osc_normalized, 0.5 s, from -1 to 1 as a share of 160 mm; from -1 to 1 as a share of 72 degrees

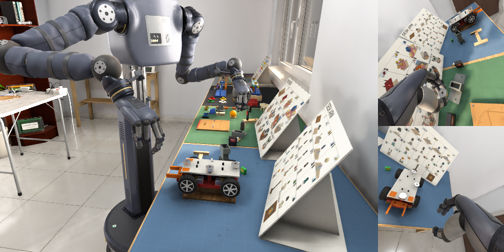R 471 -331 942, 0 0 -100, 97 26 0, 36, tips 15 21 124, 24 72 125, 6 72 125, -10 40 66, -21 40 59. L 292 338 883, -1 0 -100, -89 46 0, 17, tips 15 -31 124, 24 -63 125, 6 -62 125, -10 -43 56, -22 -42 51. Base. Camera 996 -687 1216, -68 66 -33, 70 72 0

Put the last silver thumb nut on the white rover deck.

[0.000, 0.000, 0.000, 0.000, 0.000, 0.000, 0.26, 0.000, 0.000, 0.000, 0.000, 0.000, 0.000, 0.000, 0.000, 0.000, 0.000, 0.000, 0.000, 0.000, 0.000, 0.000, 0.406, -0.529, 0.015, 0.002, 0.000, -0.041, 0.95, 0.000, 0.000, 0.000, 0.000, 0.000, 0.000, 0.000, 0.000, 0.000, 0.000, 0.000, 0.000, 0.000, 0.000, 0.000, 0.000, 0.000, 0.000]
